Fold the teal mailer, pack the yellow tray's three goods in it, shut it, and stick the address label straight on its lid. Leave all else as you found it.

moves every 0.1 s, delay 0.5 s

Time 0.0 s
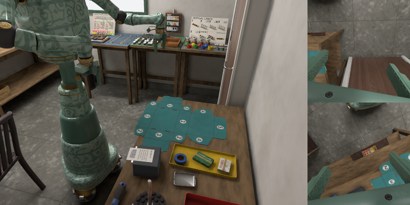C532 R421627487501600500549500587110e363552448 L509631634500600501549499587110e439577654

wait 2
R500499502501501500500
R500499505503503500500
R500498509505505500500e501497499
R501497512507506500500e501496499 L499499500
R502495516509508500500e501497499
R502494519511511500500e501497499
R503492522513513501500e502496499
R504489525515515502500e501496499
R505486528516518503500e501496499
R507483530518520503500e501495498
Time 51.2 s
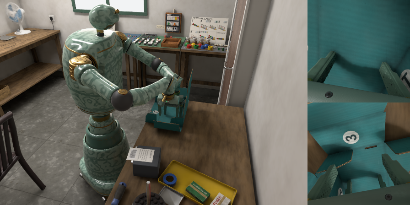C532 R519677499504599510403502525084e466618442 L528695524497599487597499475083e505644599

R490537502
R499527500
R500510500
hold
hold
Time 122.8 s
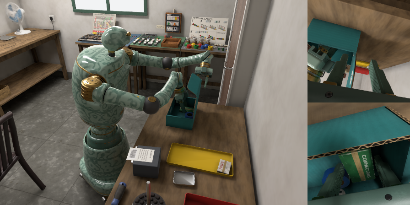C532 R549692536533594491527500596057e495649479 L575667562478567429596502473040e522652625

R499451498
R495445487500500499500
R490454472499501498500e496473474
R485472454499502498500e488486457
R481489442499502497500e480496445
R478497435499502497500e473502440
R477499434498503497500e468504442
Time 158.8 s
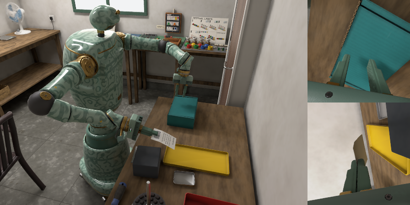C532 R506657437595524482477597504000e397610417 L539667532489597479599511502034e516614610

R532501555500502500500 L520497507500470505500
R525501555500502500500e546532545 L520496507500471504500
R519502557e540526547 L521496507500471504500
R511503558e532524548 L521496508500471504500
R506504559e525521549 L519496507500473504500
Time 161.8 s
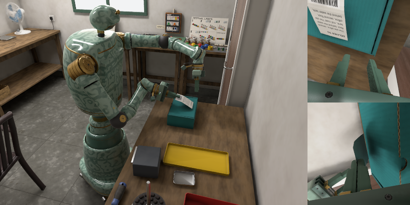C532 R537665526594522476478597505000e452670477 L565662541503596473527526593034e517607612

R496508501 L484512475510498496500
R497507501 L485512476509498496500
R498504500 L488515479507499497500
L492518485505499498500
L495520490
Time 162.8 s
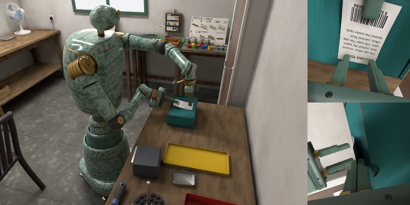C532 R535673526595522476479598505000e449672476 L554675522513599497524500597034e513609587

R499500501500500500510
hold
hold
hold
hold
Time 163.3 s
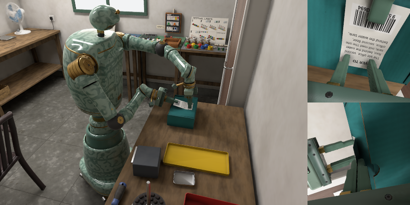C532 R535673526595522476479598505000e449672476 L553677521513599497524500597034e512611585

hold
R487497503e496502499
R476493502
R478487488
R487482471 L499505499
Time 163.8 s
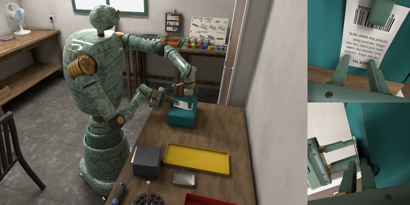C532 R535673526595521476479598505010e449672476 L553677521513599497524500597034e512611585

R495480459500500501500 L498499499
R499480456e493487462 L495493500e502490505
R503481456e496483462 L483491503
R507482456500501500500e496480463 L472495508
R511484457500501501500 L476507507
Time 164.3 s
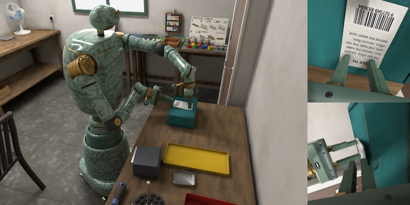C532 R527669524595522476479598505010e445674474 L553677521513599497524500597034e512611585

R514485456 L489513503
R515487455500500501500 L497511501
R514488459 L499505501
R509492474 L498499501
L494493502
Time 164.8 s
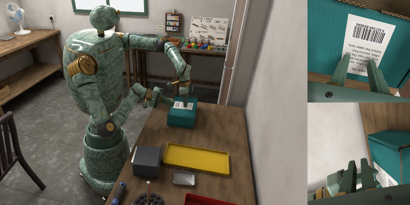C532 R528660501594523476478597505010e441667455 L545676523513599496524500597034e514607590

R500498500 L482491505
L471495508
L477506506
L490514503
L497512501
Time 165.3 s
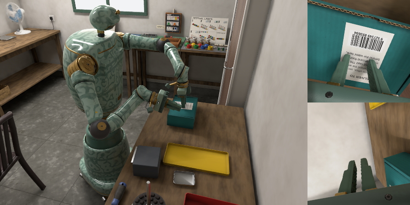C532 R534654482594524476476597505010e438655440 L544677523513599497524500597034e514607592

hold
hold
R500500500
hold
hold
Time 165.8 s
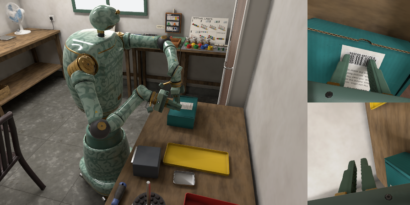C532 R534654483594524476477597505010e438655440 L535678525513599496524501597034e515605596

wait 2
R499500500500500500540 L500488502500500502526
R499500500500500500540 L502470506500500503500
R500499501500500500540 L509459518496500503500
R499499501500500500517 L515462532493500503500
L521467541491500503500
L523470543491500503500
L522470543491500503500
R500499500 L520471541492500502500
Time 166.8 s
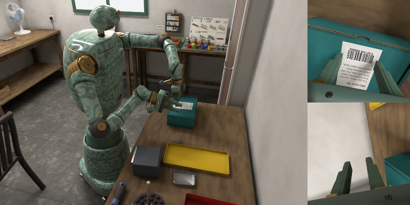C532 R534654482594524476477597505043e438655440 L536672526511599497524500597060e515602597

L513482526495500501500
L505494509
L500500500
hold
hold
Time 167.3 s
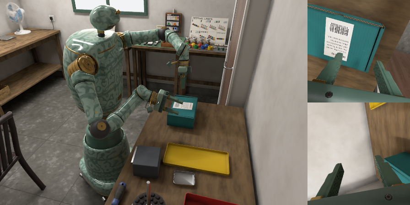C532 R534654483594524476477597505060e438655440 L545655546506598482524516596060e515597623

hold
hold
hold
hold
hold
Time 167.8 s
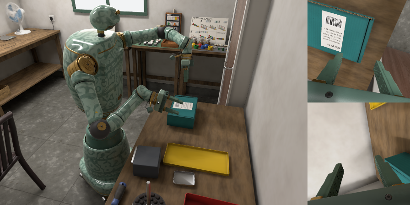C532 R534654483594524476477597505060e438655440 L549650553505597477524521595060e514597630

hold
hold
hold
hold
hold
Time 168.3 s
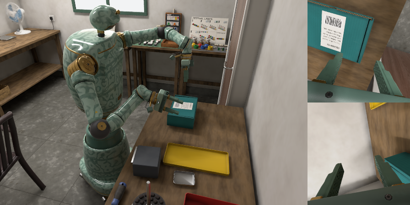C532 R534654483594524476477597505060e438655440 L549650553505597477524521595060e514597630

hold
hold
hold
hold
hold
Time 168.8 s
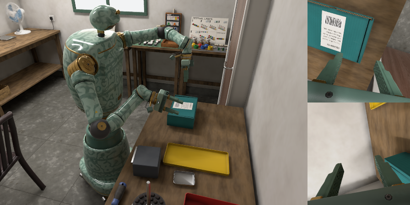C532 R534654483594524476476597505060e438655440 L549650553505597477524521595060e514597630

done
